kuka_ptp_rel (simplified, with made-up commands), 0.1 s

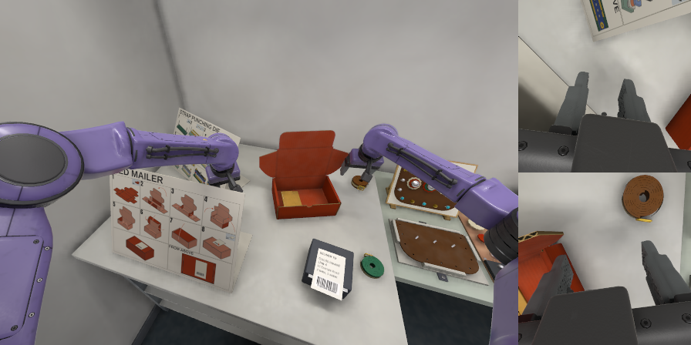R joints 94 51 83 71 -75 -82 57, 675 -384 131, 36 -9 -93, -19 -98 2, 78. L joints 127 7 37 82 -39 -63 88, 606 100 130, 25 10 -96, 35 -94 0, 35. Torso joints 730. Base. Head -2 42. Camera 134 -3 633, 74 -3 -67, -4 -100 0

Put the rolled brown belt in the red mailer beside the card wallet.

R: PTP_REL {A1 -0.67, A2 0.64, A3 -0.33, A4 -1.19, A5 -1.74, A6 3.14, A7 -1.09}
